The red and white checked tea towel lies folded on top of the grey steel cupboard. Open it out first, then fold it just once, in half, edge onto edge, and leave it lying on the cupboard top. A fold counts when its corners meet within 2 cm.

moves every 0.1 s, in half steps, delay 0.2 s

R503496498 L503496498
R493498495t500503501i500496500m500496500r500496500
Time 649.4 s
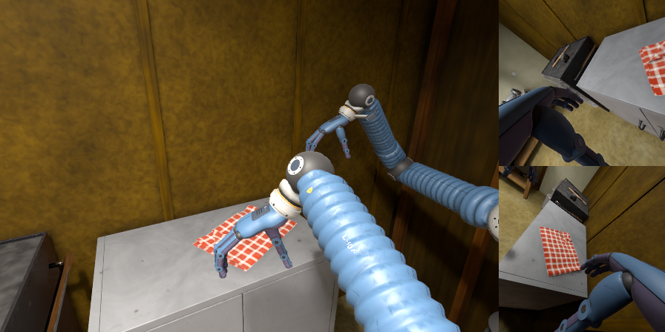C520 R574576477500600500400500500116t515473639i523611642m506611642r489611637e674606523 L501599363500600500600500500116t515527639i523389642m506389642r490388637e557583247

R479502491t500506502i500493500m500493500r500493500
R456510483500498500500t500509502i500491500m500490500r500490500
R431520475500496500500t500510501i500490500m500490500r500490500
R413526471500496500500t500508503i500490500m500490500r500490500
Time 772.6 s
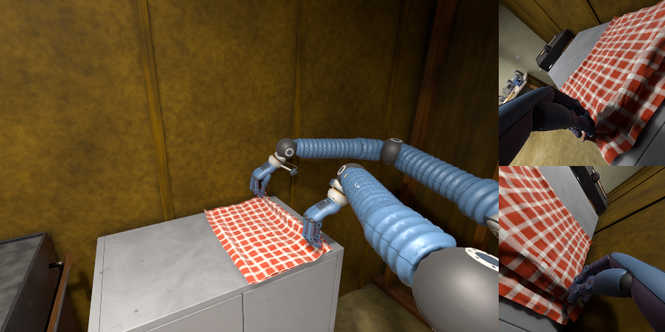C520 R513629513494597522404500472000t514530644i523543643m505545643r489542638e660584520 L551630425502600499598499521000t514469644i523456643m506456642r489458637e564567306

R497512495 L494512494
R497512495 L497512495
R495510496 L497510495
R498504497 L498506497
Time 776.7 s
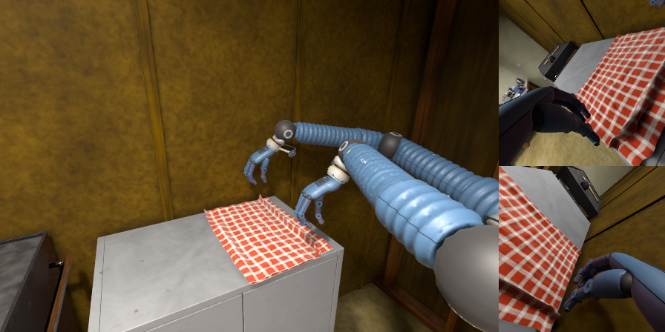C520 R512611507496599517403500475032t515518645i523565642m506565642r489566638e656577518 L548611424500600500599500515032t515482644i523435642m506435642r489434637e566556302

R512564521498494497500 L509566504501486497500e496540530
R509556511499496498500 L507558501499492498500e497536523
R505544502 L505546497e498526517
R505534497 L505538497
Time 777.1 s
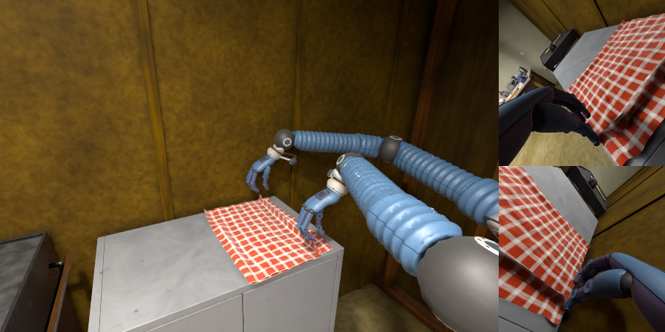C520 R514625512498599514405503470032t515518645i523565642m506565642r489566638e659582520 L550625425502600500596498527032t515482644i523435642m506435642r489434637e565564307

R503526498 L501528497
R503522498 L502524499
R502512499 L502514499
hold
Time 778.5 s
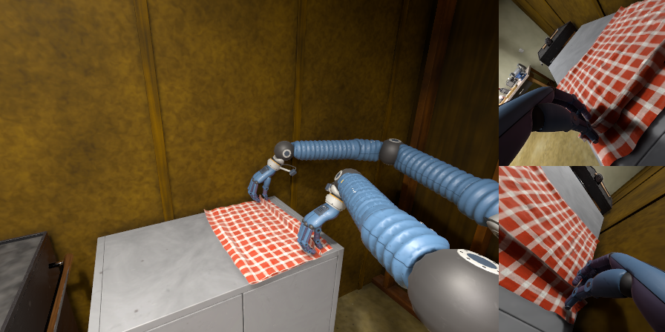C520 R515634513498599514405503469023t515522645i523560642m506560642r489560638e659584520 L551635425502600500596498527023t515477644i523439642m506441642r489439637e564568308

Rt500504500i500495500m500495500r500494500 Lt500495500i500505500m500506500r500505500
Rt500504499i500495500m500495500r500494500 Lt500496499i500505500m500506499r500505500
Rt500504499i500495500m500495500r500494500 Lt500496499i500505500m500506499r500505500
Rt500504500i499495500m500495500r500494499 Lt500496499i500505500m500505500r500505500
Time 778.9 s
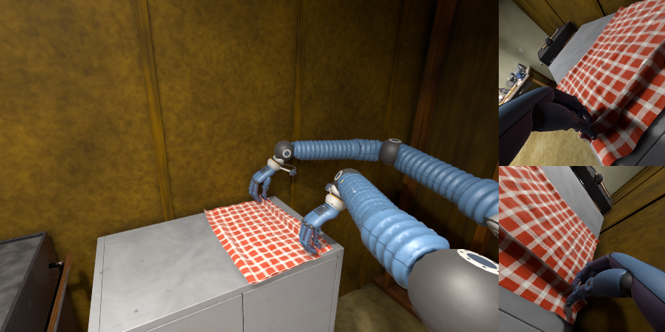C520 R515634513498599514405503469012t515527645i523554642m506553642r489552638e659584520 L551635425502600500596498527009t515471644i523446642m506449642r489446637e564568308

Rt500505500i499495500m500495500r500494499 Lt500495499i500505500m500504500r500505500
Rt500505499i500495500m500495500r500495500 Lt500495499i500505500m500505500r500505500
Ri500495500m500494500 Lt499500500i500506500m500506499r500505500
Rt499500500i500494499m500494499 Li499507499m500502499r500505500
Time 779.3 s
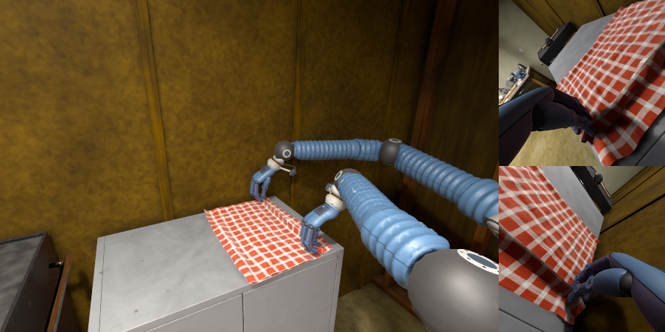C520 R515634513498599514405503469002t515531644i523548643m506548643r489544637e659584520 L551635425502600500596498527000t515467644i523451643m506452643r489452637e564568308

Rt500504500i499496498m500497498 Lt500498500i499503499m499503498
Rt500510500i498494497m499496497 Lt500491499i498504497m499504497
Rt501516499i497492496m499495496 Lt501486499i498506496m499506497
Rt501517499m499493496 Lt501484499i498508496
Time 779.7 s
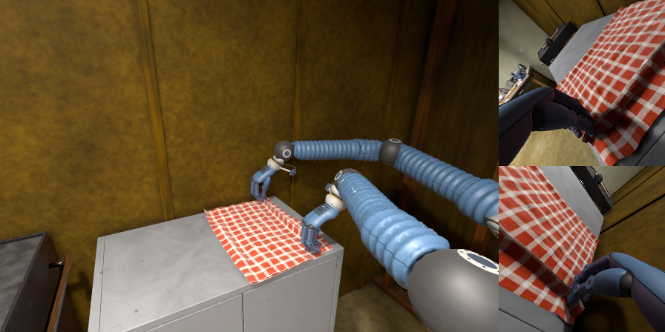C520 R515634513498599514405503469001t515530644i524546643m507547644r489542638e659584520 L551635425502600500596498527000t515469644i524454643m506454643r489458637e564568308

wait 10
R501494497501500497500 L501494497503500496500
R500492496502500492500 L500494496505500493500
R497490495505500488500 L497492495506500490500
R496490493507500487500 L498492497507500487500
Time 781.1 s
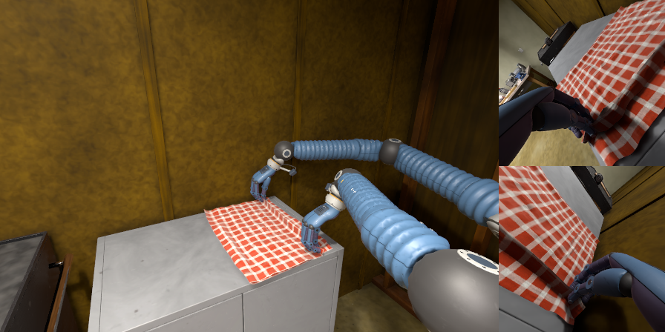C520 R514634513500599515405504469000t514532644i523547643m506547644r489542638e658583519 L551635425504600501596496528000t515467644i524453643m505454643r489458637e563569306

R497490495507500487500 L499492498507500487500
R497490495507500487500 L501494497507500487500
R498492497507500487500 L500492496507500487500
R497492495508500486500 L498492497506500485500
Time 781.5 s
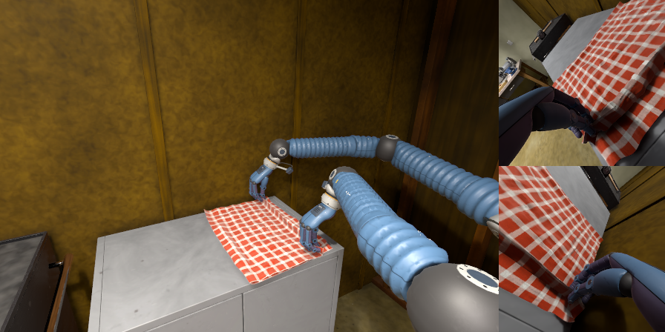C520 R514633512508598518406513470000t514532644i523547643m506547644r489542638e654579518 L550634425512599505595487527000t515467644i524453643m505454643r489458637e562572304

R497492495508500486500e462482485 L498494497506500485500
R497492495507500487500e462484485 L501494497508500486500
R498494497506500485500e463484484 L501494497508500486500
R498492497507500487500 L498494497507500487500
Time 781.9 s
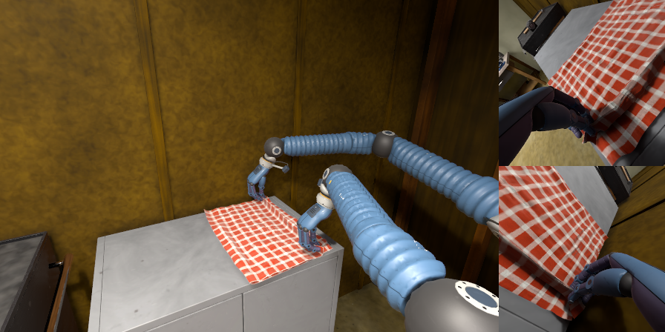C520 R513632512517596523407524471000t514532644i523547643m506547644r489542638e647574515 L550633425522597509594477526000t515467644i524453643m505454643r489458637e560576301

R497494495507500487500 L498496497507500487500e498510501
R497496495507500487500 L500496496507500487500e500498500
R498494497507500487500 L500494496507500487500e500498500
R500494496507500487500 L500496496507500487500e499502503
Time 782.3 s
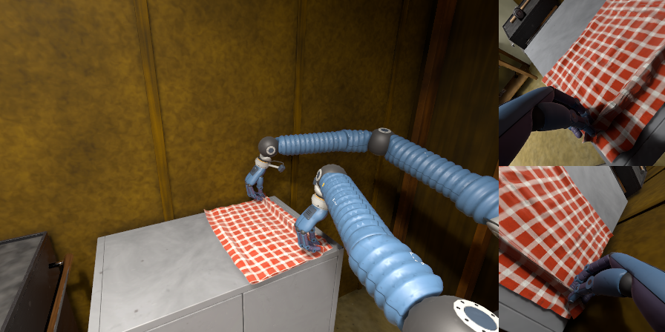C520 R513632512528592528411535472000t514532644i523547643m506547644r489542638e640569512 L550633425532593514590465525000t515467644i524453643m505454643r489458637e559578298

R500496496507500487500 L501498497507500487500
R498494497507500487500 L499496498507500487500
R498496497507500487500 L499496498506500485500
R497496495507500487500 L500496496506500485500
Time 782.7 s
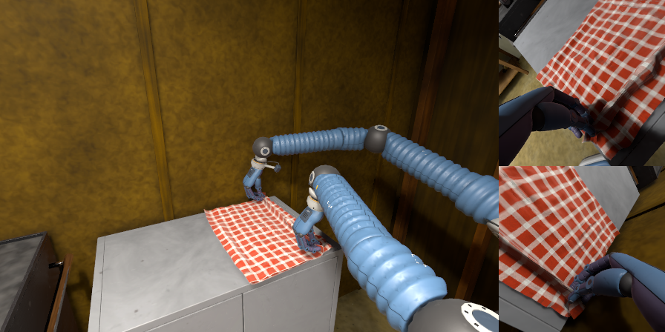C520 R512632512535588531414544473000t514532644i523547643m506547644r489542638e635567509 L550633425540590518587457523000t515467644i524453643m505454643r489458637e559578296

R498496497507500484500 L500496496507500487500
R500496496507500484500 L501498497507500487500
R500496496507500487500 L502496499507500487500e499514503
R500496496507500487500 L502496499507500487500e500506500
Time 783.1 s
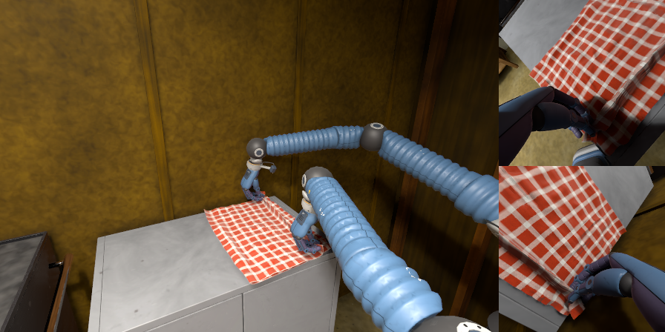C520 R512632511545582536420555476000t514532644i523547643m506547644r489542638e627563504 L550632425550584522581446521000t515467644i524453643m505454643r489458637e557584294

R499496498507500487500 L503496496507500487500e500502500
R499498498507500487500 L503498496508500486500e499506498
R500498496507500487500 L501498497507500487500
R503500496507500487500 L502502499507500487500
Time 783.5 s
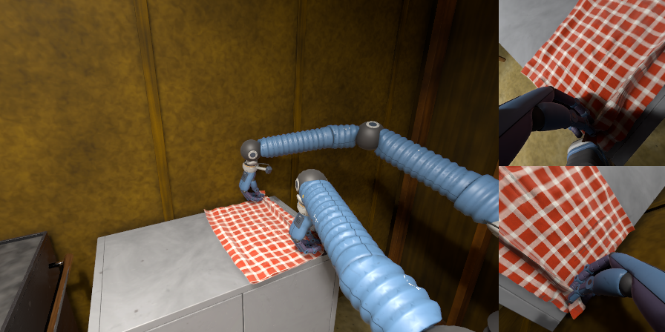C520 R512631511552576539425562478000t514533644i523547643m506547644r489542638e623561501 L551632425557578525577438519000t515467644i524453643m505454643r489458637e557584292

R503504498505500488500 L506506499505500488500
R507508501506500490500 L509508500505500488500
L507504501
R504498500
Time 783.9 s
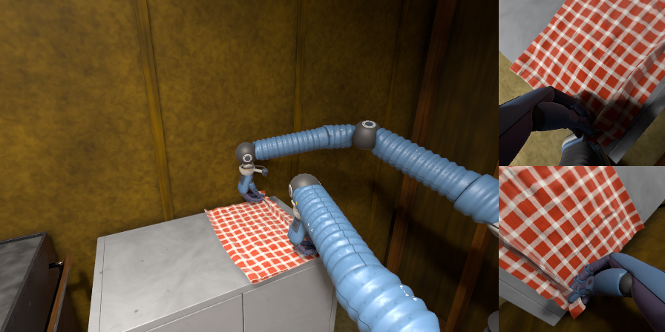C520 R512632511559569542431570481000t514533644i523547643m506547644r489542638e618560498 L551633426564571529570431516000t515467644i524453643m505454643r489458637e556588291

hold
hold
hold
hold
